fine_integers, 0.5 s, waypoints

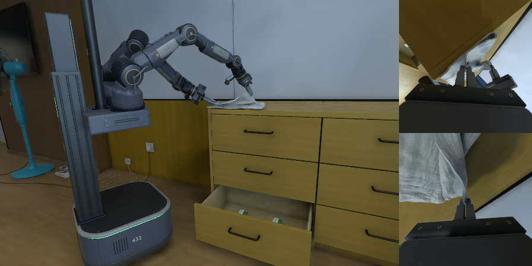R 772 -253 810, 58 -3 -81, 35 91 22, 3. L 561 -152 771, 74 -42 -53, 65 24 72, 4. Camera -258 -1247 921, 53 81 -24, 83 -56 -5
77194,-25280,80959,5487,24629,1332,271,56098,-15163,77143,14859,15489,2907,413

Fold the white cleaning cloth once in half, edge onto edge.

70879,-32702,83533,11524,20515,3810,0,56091,-15153,77142,14876,15475,2927,0
